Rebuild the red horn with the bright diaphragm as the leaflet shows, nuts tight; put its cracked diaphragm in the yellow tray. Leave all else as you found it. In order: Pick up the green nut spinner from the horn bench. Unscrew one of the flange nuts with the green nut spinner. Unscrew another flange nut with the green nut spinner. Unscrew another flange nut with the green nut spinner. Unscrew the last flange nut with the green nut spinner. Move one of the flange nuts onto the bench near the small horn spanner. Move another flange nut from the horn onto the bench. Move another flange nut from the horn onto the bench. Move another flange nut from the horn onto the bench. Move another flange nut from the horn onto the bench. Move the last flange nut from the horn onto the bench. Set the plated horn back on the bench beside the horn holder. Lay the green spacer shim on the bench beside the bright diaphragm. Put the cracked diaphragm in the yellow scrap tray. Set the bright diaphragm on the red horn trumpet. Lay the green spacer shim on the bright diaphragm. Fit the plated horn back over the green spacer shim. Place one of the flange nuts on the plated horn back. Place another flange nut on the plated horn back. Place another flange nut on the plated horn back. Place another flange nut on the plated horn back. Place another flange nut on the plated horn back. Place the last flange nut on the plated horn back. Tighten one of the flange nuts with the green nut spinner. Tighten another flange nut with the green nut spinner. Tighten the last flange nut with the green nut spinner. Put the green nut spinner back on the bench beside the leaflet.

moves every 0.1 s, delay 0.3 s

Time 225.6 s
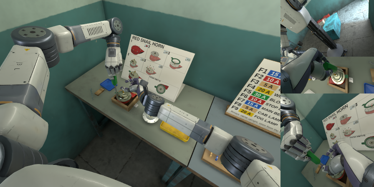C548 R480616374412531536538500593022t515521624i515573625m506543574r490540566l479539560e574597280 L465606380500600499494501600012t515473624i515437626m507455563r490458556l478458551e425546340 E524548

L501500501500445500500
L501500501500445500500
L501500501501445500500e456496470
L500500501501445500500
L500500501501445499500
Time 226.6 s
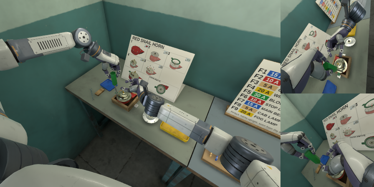C547 R480617374412531536537500593022t515521624i515573625m506543574r490540566l479539560e575598280 L466606381499600500404499472011t516473624i515438626m507455563r490457556l478458551e390546318 E524548

R499500501 L499500501500461500500
R496500502 L499500501500461500500
R493500503 L499500501501459500500
R488500506e488498506 L499500501501454500500
R482500509e481497508 L499500501500449500500
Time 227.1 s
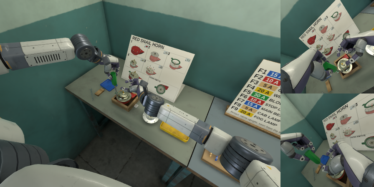C547 R480617374412531536538500593022t515521624i515573625m506543574r490540566l479539560e574598280 L466607381500600499444499417011t516473624i515438626m507455563r490457556l478458551e386545313 E524548

R477500510e475496508 L498500501500445500500e532492529
R477500510e474496507 L498500501500444500500
R480500508e477497505 L499500500500444501500
R486500506e483498504 L499500499499445501500t501481495
R493500504 L499500499499445501500
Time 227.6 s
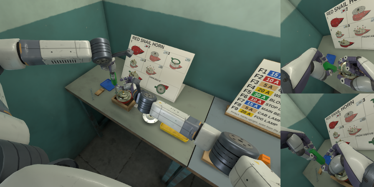C548 R471617378412531535537500593022t515521624i515573625m506543574r490540566l479539560e566597283 L465606381501600500527500404011t516473624i515438626m507455563r490457556l478458551e394543321 E524548

R498500502 L499500499499444500500e541498521
L500501498499445500500e540488517
L500500498499445501500e540483514
L501499498499460501500e528485508
L501500499500481500500
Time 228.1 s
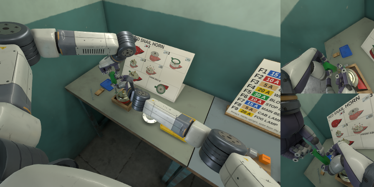C548 R466617380412531536538500593022t515521624i515573625m506543574r490540566l479539560e559595284 L464606381501600501595499468012t515473624i515438626m507455563r490457556l478458551e414542335 E524548

hold
L499500500
hold
Rt500505500i500495500 Lt502487497i502512497
Lt500497499i500503499
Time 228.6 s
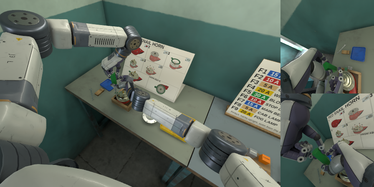C548 R466617380412531536538500593022t515521624i515573625m506543574r490540566l479539560e559596284 L464606380500600500599500514012t514473624i515438625m507455563r490457556l478458551e425537339 E524548

Rt500505500i500495500 Lt500502500i500499500
R500500499t500504500i500495500 Lt500504500i500497500
Rt500499500i500495500 Lt500506500i500492500m500500501r500500501l500500501
Ri500495500 Lt501509500i500489500m500502504r500500503l500502504
Ri500497500 Lt501504500i500492500m500501508r500501504l500501503
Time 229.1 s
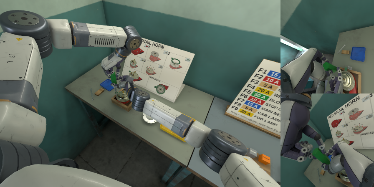C548 R466617380412531536538500593015t515525624i515568625m506543574r490540566l479539560e559595284 L464606381500600500599500514015t514475624i515436626m507455563r490457556l478458551e425537339 E524548

Rt500506499i500496499 Lt501500500m500501507r500502506l500501504
Rt501512498i501492498m500500497r500500497l500500498 Lt500498500m499500506r500502505
Rt501515497i502489496 Lr500500503l501502504
Rt501513497i502488496m500500497r500500497l501500497 Li500501500m500500502r500500502
Rt501513497i502487496m500500497r500500497 Lr500500502l501501503
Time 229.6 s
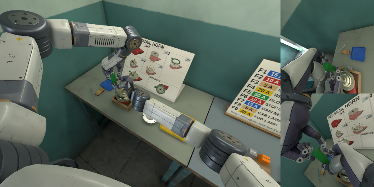C548 R466617380412531536538500593013t515525624i515563625m506543574r490540566l479539559e559596284 L464606381500600500599500514025t515481624i515426626m507457571r490459562l478459555e425537339 E524548

Rm500500497l501501497 L500500500500503500500
Rm500500497r500500497 L500500500500512500500m500499501
L500500500500523500500r500501501
Rm500500497r500500497l500500498 L500500500500538500500m500500501e481493492
L501500500500549500500
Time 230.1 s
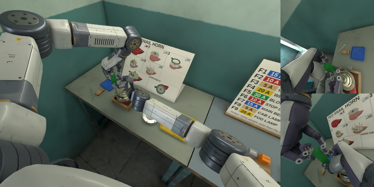C548 R466617380412531536538500593011t515527624i515563625m507543569r490540561l479540555e559596284 L464606380500600500599500510024t515480624i515426626m507457573r490459565l479461559e425537339 E524548

Rm500500497r499501498l500500498 L501500499500555500500
R499500499 L500500499500555500500e459498479
Rm500501498r499501499l500501499 L500500500500555500500
L501500500500555500500
Rm500501499r500501499l500501499 L501500499500554500500
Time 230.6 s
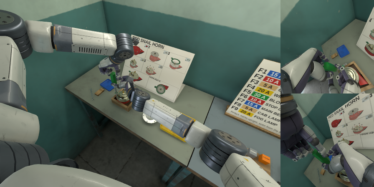C547 R466617380412531536538500593011t515527624i515563625m507544565r490541558l479540552e559596284 L465607381500600500579500438024t515480624i515426626m507457575r490460566l479461559e414534334 E524548

L501500500500553499500
L500500500500552499500
Rr500501499 L500500500500548499500
L500500501500544499500
L500500501500541499500
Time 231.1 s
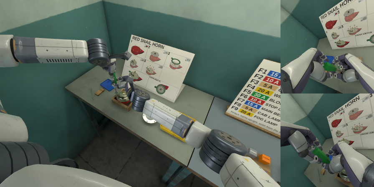C547 R466617380412531536538500593012t515527624i515563625m507545563r490542557l478541551e559596284 L465607380499600500494499400024t515480624i515426626m507457575r490460566l479461559e393539320 E524548

L499500501500538499500
L499500501500537500500
L500500501500537500500e506496506
L501500500500538500500
L501499500500540500500
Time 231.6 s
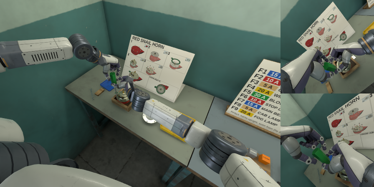C548 R466617380412531536538500593012t515527624i515563625m507545563r490542556l478541551e559596284 L465607380500600500427500431024t515480624i515426626m507457575r490460566l479461559e385543312 E524548

L500500499500542500500
L500500500500547499500
L500500500499551500500e534500530
L501500500499554500500
L501500500500555500500
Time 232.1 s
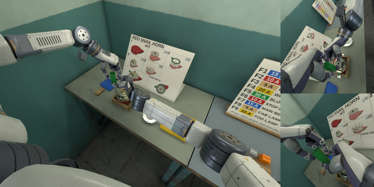C548 R466616380412531536538500593012t515527624i515563625m507545563r490542556l478541551e559595284 L465606380499600500400499495024t515480624i515426626m507457575r490460566l479461559e391542318 E524548

L500501499500555500500e547501529
L500500500500555501500
L499500500500556501500e546497520
L499501500500556501500
L499500500501555501500
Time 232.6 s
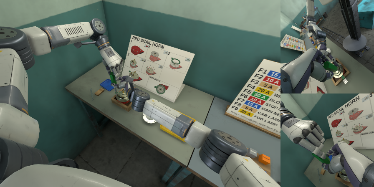C548 R466617380412531536538500593012t515527624i515563625m507545563r490542556l478541551e559596284 L465606380501600500438501579024t515480624i515426626m507457575r490460566l479461559e410544333 E524548

R500500500 L499500500501555501500e526494508
L499499501500544501500
L499499501500523502500
hold
hold
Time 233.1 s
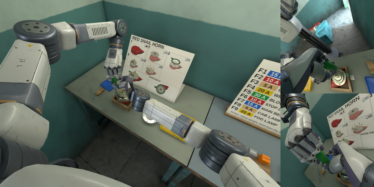C548 R466617380412531536538500593012t515527624i515563625m507545563r490542556l478541551e559596284 L465607380501600500530500595024t515480624i515426626m507457575r490460566l479461559e428543340 E524548

hold
Rt501511498i501491498 Lt500495500i500507500
Rt500504499i500497499
Rt500499500i500501500 Lt500495500i500507500
Rt500496500i500503500 Lt500496500i500507500
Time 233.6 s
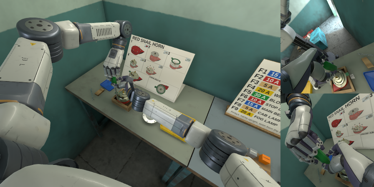C548 R466617380412531536538500593012t515527624i515563625m507545563r490542556l478541551e559596284 L465606380500600500541500591024t515480624i515427626m507457575r490460566l479461559e431541341 E524548

Rt500495500i500504500 Lt500496500i500507500
Rt500494500i500508500m500500502r500500503l500500503 Lt500496500i500502499
Rt500497500m500500506r500499504l500499503 Lt500497499i501505498
Ri500504500r500498507l501498506 Lt500492498i501510497m500500498r500499498l500500499
Rm499500506r500500504 Lt501488497i502515496m500500497r500500497l501500497
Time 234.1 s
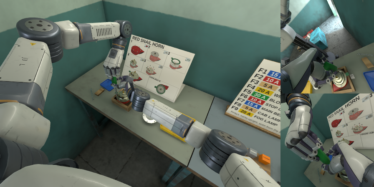C548 R466617380412531536538500593018t515523625i515568625m507545563r490542556l478541551e559596284 L465606380500600500541500591013t515475625i515436626m507457575r490460566l479461559e431541341 E524548

Rm499499505r500500503l500500503 Lt501487497m500500497r500500497
Rm500499505r500500502l500500502 Lt501486496m500500497r500500497l501499497
Rm500500502r500500502l500500502 Lm500500497r500500497
Rm500500501r500500502 Lm500500497r500500497l500500498
Rr500499501 Lt501487497m500500497r500500497l500500498
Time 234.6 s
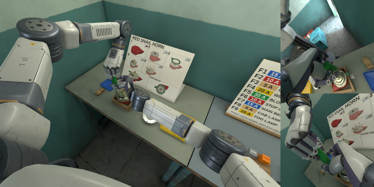C548 R466617380412531536538500593023t515521625i515573626m506544572r490541563l478540557e559596284 L465606380500600500541500591012t515474624i515438625m507457572r490460563l479461557e431541341 E524548

Rm500500501r500499501 L500500500500499499500
L500500500500491499500m500500497r500499497l500499498
L500500500500479500500
L500500501500464500500t501486497m500500497l500499498e489503497
L500500501501453500500m500500497r499499499
L500500501501447500500
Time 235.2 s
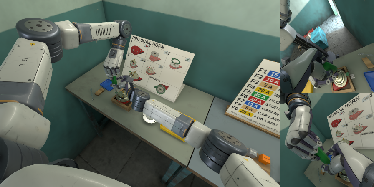C547 R466617380412531536538500593022t515521625i515573626m506543574r490540566l478539559e559596284 L465606380500600500536500593012t515474624i515438626m507456567r490460559l479460553e430542341 E524548

L500500500500445500500m500499498r499499499l500499499e462503486
L500500501500445499500
L500500501500445499500e454498477
L500500500500444499500t502486496r500499499
L500500500501445500500e454496469
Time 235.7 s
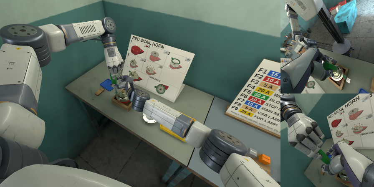C548 R466617380412531536538500593023t515521625i515573626m506544574r490540566l478539559e559596284 L465606380499600500458500591012t515474624i515438626m507456563r490458557l478459551e419544337 E524548

L499500500501445500500
L500500500501446499500
L500500500501451499500e471496472
R500500501 L500501499501457500500
L500501500501461500500
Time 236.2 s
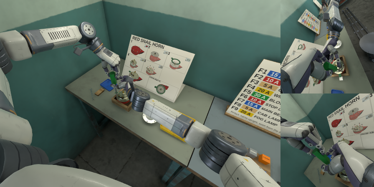C547 R466617380412531536538500593023t515521625i515573626m506544574r490540566l478539559e559596284 L465606381499600499401499515012t515474624i515438626m507455562r490458556l478458551e396543324 E524548

L500501500500462500500
L500501499500463500500e493505493
L500501499500463500500e495509496
L500500500500460500500
L500500501500458500500
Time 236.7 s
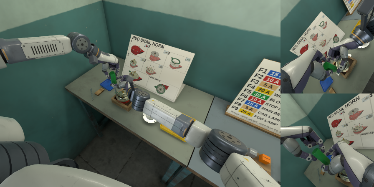C547 R466616380412531536538500593023t515521625i515573626m506544574r490540566l478539559e559595285 L465606381500600500419500442012t515474624i515438626m507455562r490458556l478458550e386541313 E524548

L500500501500454500500
L500500501500449500500
L500500501500446501500
L500500500500444501500e541489534
L500500500500444501500
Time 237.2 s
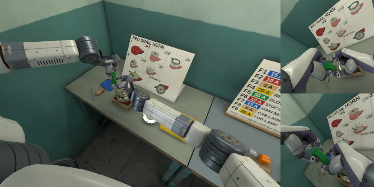C547 R466617380412531536538500593023t515521625i515573626m506544574r490540566l478539559e559596284 L465606381500600499477500403012t515474624i515438626m507455562r490458556l478458550e388543315 E524548

L500500500500444501500
L501500500499444501500
L501500499499445500500e542500522
L501500499499445500500e541493518
L501500499499444500500e540485514
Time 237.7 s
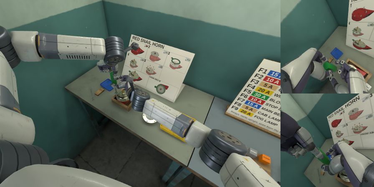C548 R466617380412531536538500593023t515521625i515573626m506544574r490540566l478539559e559595284 L465606381501600501560500420012t515474624i515438626m507455562r490458556l478458550e406540330 E524548

L501500500499458500500e530487509
L501500500500479500500
L500500500
hold
hold
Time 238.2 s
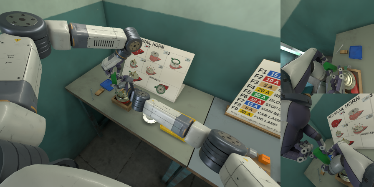C548 R466617380412531536538500593023t515521625i515573626m506544574r490540566l478539559e559596284 L465606380500600500600500509012t515474624i515438626m507455562r490458556l478458550e425537339 E524548

Rt500505500i500495500 L500500500t501491498i501509498
Lt500497499i500503499
Rt500505500i500494500 Lt500501500i500499500
R499500500t500505500i500494500 L500500500t500503500i500497500
Rt500505500i500494500 Lt500505500i500494500m500500501r500500501
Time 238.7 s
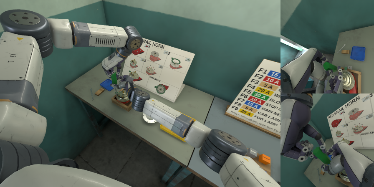C548 R466617380412531536538500593021t515522625i515572626m506544574r490540566l478539559e559596284 L465606380500600500599500514012t515474624i515438626m507455562r490458556l478458550e426536339 E524548

Rt500505500i500494500 Lt500509500i500488499m500500502r500503503l500501501
Rt500503499i500496499 Lt500504500i500491499m500502507r500502506l501502505
Rt501508497i501491497m500500498r500500498l501500498 Lt500501500i500495500m500502508r500501504l501503505
Rt501513496i502487496m500500497r500500497 Lt500498500m499501507r500500506l501501506
Ri502488496m500500497l501500497 Li500501500m499499505r500499504
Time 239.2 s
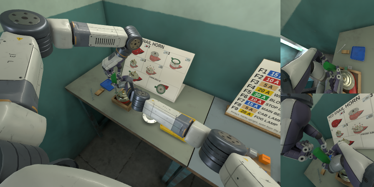C548 R466617380412531536538500593012t515528625i515566626m506544574r490540566l478539559e559596284 L465606380500600500599500514022t515480624i515431626m507455563r490458557l478458551e426536339 E524548

Rt501514496i502487496m500500497r500500497 Li500501500l500500503
Rm500500497r500500497l500500498 Lr500500502
Rm500500497r500500497l500500498 L500500500500502500500m500500501l500500501
L500500500500511500500
Rt501513497m500500497r500501497l500501498 L500500500500522500500
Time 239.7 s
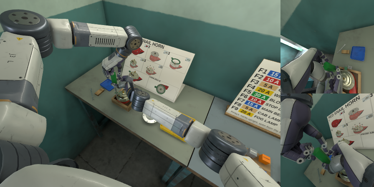C548 R466617380412531536538500593011t515528624i515564625m506544571r490540563l479540556e559596284 L465606380500600500599500514024t515480624i515426625m506457573r490459564l479461558e426536339 E524548

L499500501500537500500e481492492
Rm500500497r500501498l500501498 L499500500500548500500
L499500500500553500500
Rt502514496m500500497r499501498l500501498 L500500500500554500500e460498480
L500500500500555500500
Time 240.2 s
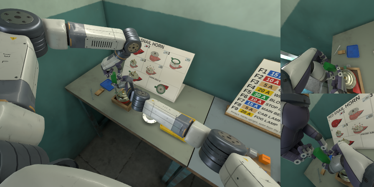C548 R466617380412531536538500593011t515528624i515564625m506544567r490541558l479540553e559596284 L465606380500600500599500483024t515480624i515426625m506457574r490460566l478461559e421535337 E524548

L501500500500555500500
Rt501513497m500501499r500502499 L500500500500555500500
L500500500500554499500
L499500500500552499500
L499500500500548499500
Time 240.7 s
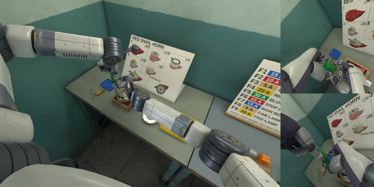C548 R466617380412531536538500593011t515528624i515564625m507544563r490542556l478542551e559596284 L465607381500600499542500409024t515480624i515426625m506457574r490460566l478461559e401535326 E524548

L500500500500544499500
L500500501500540499500
L500500501500537499500
L500500501500537500500
L499500500500537500500
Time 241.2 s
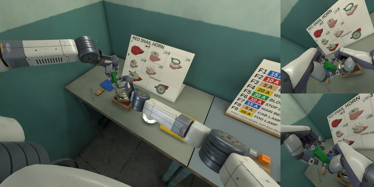C547 R466617380412531536538500593011t515528624i515564625m507545562r490543556l478542551e559596284 L465607380499600499455499410024t515480624i515426625m506457574r490460566l479461559e386542313 E524548

L500500500500537500500
L500500500500540499500
L501500500500544499500
L501500500500547500500
L501500500500551500500e533499529
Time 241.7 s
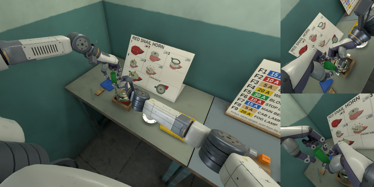C548 R466617380412531536538500593011t515528624i515564625m507545562r490543556l478542551e559596284 L465607380499600500410499456024t515480624i515426625m506457574r490460566l479461559e387543314 E524548

L500500500500554500500
L500500500500555500500
L500500499500555500500e546502529
L500500500500556501500
L499500500500556501500e546498521
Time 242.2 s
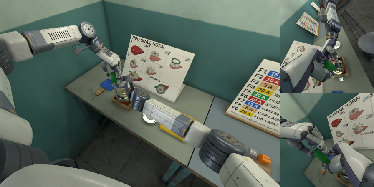C548 R466617380412531536538500593011t515528624i515564625m507545562r490543556l478542551e559596284 L465606380500600500408500539024t515480624i515426625m506457574r490460566l479461559e401544327 E524548

L499501500500555501500
L499500500500555501500e535493511
L499500500501556501500
L499499501501546501500
L499499501501525501500
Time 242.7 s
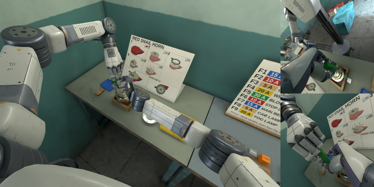C548 R466617380412531536538500593011t515528624i515564625m507545562r490543556l478542551e558596284 L465607380501600500481500598024t515480624i515426625m506457574r490460566l479461559e422545338 E524548

hold
L499500500500501501500
hold
hold
Rt501511497i501490497 Lt500496500i500505500
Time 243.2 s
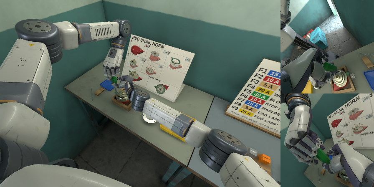C547 R466617380412531536538500593011t515528624i515564625m507545562r490543556l478542551e559595284 L465606380501600500541500591024t515480624i515426625m506457574r490460566l479461559e430542341 E524548

Rt500504499i500496499
Rt500499500i500501500 Lt500496500i500505500
Rt500497500i500503500 Lt500496500i500505500
Rt500495500i500505500 Lt500496500i500505500
Rt500493500i500508500m500499505r500499502l500499501 Lt500496500i500505500
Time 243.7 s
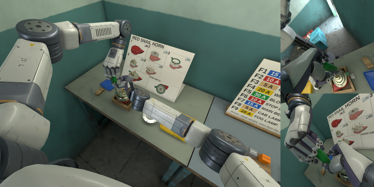C548 R466617380412531536538500593011t515528624i515564625m507545562r490543556l478542551e559595284 L465606380500600500541500591021t515478624i515428626m506457574r490460566l479461559e430542341 E524548

Rt500496500i500506500m500498507r500498506l501498505 Lt500496500i500506500
Ri500503500m500498508r500498504l500499504 Lt500499500i500502500
Rm500500506r500499507l500499503 Lt501495499i501506498m500500499r500500499
Rm500501504r500499505l501498503 Lt501489497i502511496m500500497r500500497l501500497
Rm500501503r500499505 Lt501487496i502512496
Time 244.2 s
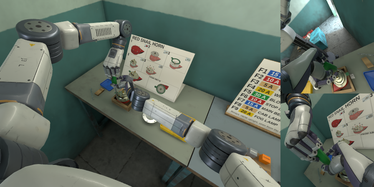C548 R466617380412531536538500593022t514521624i515572625m507544567r490542558l478540553e559595284 L465606380500600500541500591013t515473625i515435626m506457574r490460566l479461559e430542341 E524548

Rr500500502l501499502 Lm500500497r500500497
Rr500500501l500500501 L500500500t501487497i501512497m500500497r500500497l501500498
Rl500501501 Lm500500497l500500498
L500500500500499500500m500500497r500500497l500500498
Rl500501501 L500500500500491500500i502513496m500500497l500500498
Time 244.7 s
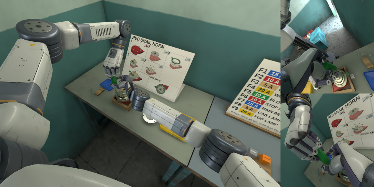C548 R466617380412531536538500593022t514521624i515573625m507544574r490540566l479538558e559595284 L465606380500600500541500591011t515472624i516436625m506456571r490460563l479461556e430542341 E524548

L500500500500480500500m500500497r500499497l500499498
Rl500500501 L500500500500466500500e489503497
L500501500501454500500m500500497r500499498l500499498
L500501500501447500500e470501490
L501500499500444499500
